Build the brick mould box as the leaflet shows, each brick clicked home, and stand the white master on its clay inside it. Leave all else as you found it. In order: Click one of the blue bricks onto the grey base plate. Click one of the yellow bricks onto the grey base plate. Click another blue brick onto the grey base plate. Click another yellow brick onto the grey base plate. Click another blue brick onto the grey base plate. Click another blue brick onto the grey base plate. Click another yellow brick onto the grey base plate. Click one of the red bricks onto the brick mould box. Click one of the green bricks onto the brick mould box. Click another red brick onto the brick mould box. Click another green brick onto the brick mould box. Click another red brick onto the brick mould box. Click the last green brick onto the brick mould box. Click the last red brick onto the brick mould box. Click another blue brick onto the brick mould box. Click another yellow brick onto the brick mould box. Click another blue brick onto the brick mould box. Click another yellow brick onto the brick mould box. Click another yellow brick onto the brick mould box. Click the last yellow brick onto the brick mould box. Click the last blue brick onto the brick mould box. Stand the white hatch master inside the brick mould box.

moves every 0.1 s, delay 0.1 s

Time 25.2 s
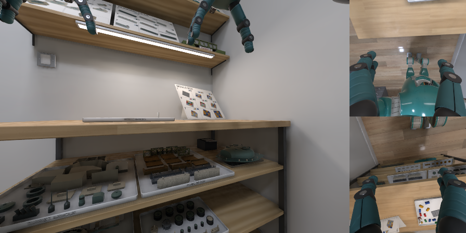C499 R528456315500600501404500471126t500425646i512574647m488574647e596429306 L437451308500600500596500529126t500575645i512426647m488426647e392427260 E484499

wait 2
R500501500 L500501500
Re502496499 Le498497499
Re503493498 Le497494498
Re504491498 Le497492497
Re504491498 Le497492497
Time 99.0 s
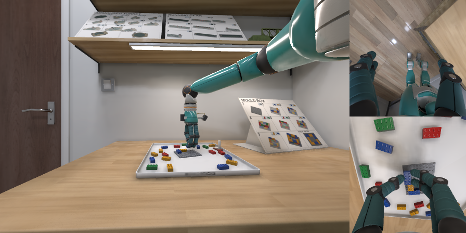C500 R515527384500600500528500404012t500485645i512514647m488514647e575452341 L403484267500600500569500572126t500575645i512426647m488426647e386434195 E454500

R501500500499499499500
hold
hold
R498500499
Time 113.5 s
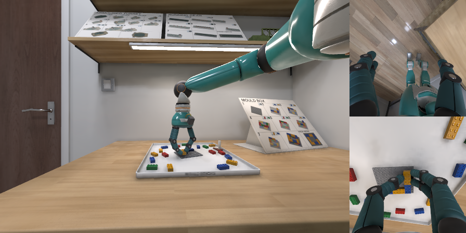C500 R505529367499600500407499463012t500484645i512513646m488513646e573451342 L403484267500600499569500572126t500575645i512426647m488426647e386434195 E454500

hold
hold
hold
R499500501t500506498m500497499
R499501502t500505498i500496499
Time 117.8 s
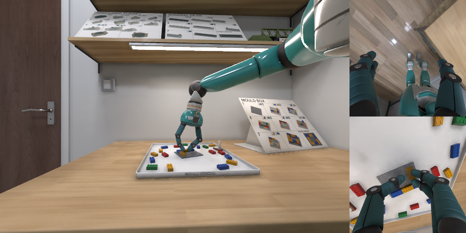C500 R509527369479598500402479493011t500486644i512514646m488514646e585451335 L403484267500600500569500572126t500575645i512426647m488426647e386434195 E454500

R499517499509500500500t500505499i500496499m500496499
R499518499507500500500t500498502i500501501m500501501
R502518500499500499500t500503499i500499501m500499500
R504518502489499497500t500506497i500497501m500497499
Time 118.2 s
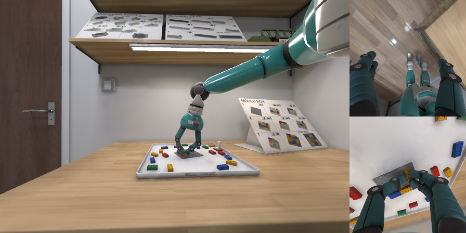C499 R508530369476597508403477491005t500488644i512510642m488509644e586451335 L403484267500600500569500572126t500575645i512426647m488426647e386434196 E454500

R504518503481499496500t500497501i500505505m500505503
R505507502484500496500i500507506m500507505
R507490501496500497500i500510506m500509506
R500482500505499493500i500509505m500507506
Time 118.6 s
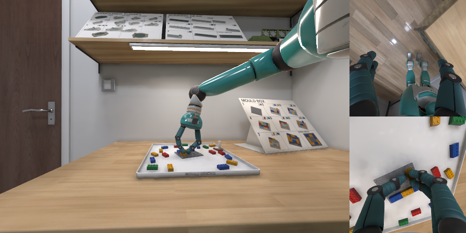C500 R509528370479597491403478494012t500486645i512514647m488514646e583451337 L403484268500600499570500572126t500575645i512426647m488426647e386434195 E454500

R488483502508499486500i500502501m500503502
R484490503507500485500i500499499m500499500
R491496503504500491500i500497498m500497498e481497509
R498499501
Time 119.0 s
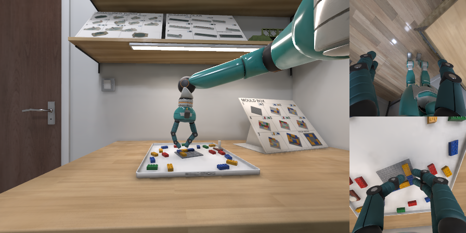C500 R505523371496600500400496493014t500485645i512515647m488516648e575450341 L403484267500600499569500572126t500575645i512426647m488426647e386434195 E454500

hold
hold
hold
hold
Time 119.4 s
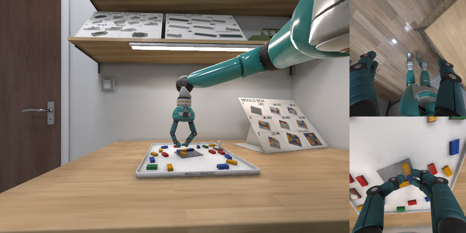C500 R505523371496600500400496492013t500485645i512515647m488515647e575450341 L403483267500600500569500572126t500575645i512426647m488426647e386434195 E454500

R500501500
hold
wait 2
R501500498500503500500t500495501i500504500m500504500
R504501495500507500500
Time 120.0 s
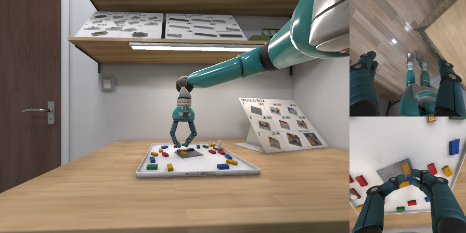C500 R505523370496600500400496494014t500484645i512515647m488515647e575450340 L403484267500600499569500572126t500575645i512426647m488426647e386434195 E454500

R512502489500515500500t500496500
R519502483500524500500
R524503477500532499500
R527503474499537499500
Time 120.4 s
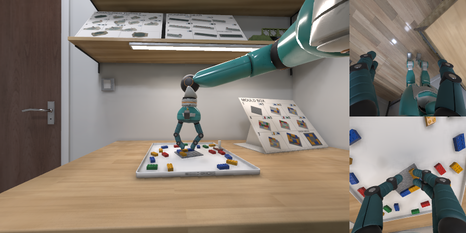C500 R513524363497600502404496528021t500480645i512519647m488518647e583450336 L403483267500600500569500572126t500575645i512426647m488426647e386434195 E454500

R528503473499539499500
R529504473499539499500
R529504473499539499500
R527504474499538500500e527504475
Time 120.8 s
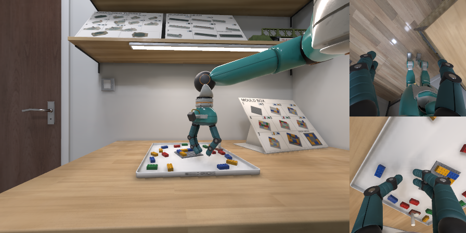C500 R525526352499600502435497576021t500480645i512519647m488518647e595450326 L403484267500600500569500572126t500575645i512426647m488426647e386434195 E454500

R525503476499534500500
R521503480499529499500
R514502487499519499500
R507501493500510500500
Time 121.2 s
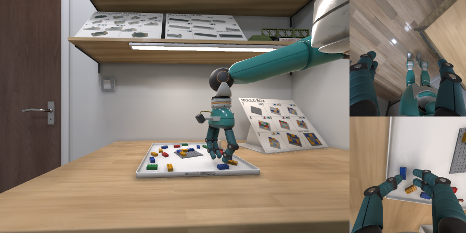C500 R534527343500600502472498596021t500480645i512519647m488518647e603451317 L403484267500600500569500572126t500575645i512426647m488426647e386434195 E454500

R503500497500504500500
hold
hold
hold
R499503500
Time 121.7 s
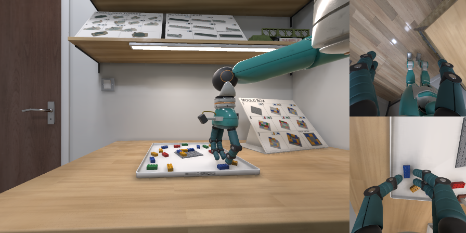C500 R535527342500600502476498597021t500480645i512519647m488518647e604451316 L403484267500600499569500572126t500575645i512426647m488426647e386434195 E454500

R499505499
R499508499
R500511499
R500510499
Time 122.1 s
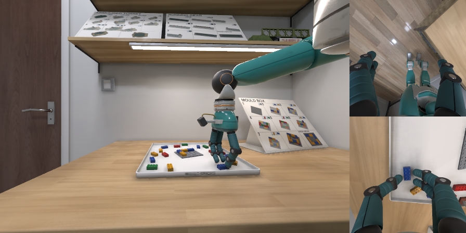C500 R535531342500600502476498597021t500480645i512519647m488518647e603451317 L403484267500600499569500572126t500575645i512426647m488426647e386434195 E454500

R500507500
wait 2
Rt500500501
hold
Rt500503501i500496500m500496500
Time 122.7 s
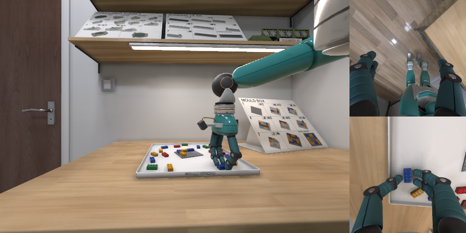C500 R535532342500600502476498597021t500481645i512519647m488518647e602451318 L403484267500600500569500572126t500575645i512426647m488426647e386434195 E454500

R500501501t500504500i500495500m500495500
R500500501t500505500i500495500
R500500501t500505500i500495500m500495500
Rt500501500i500494500m500495500
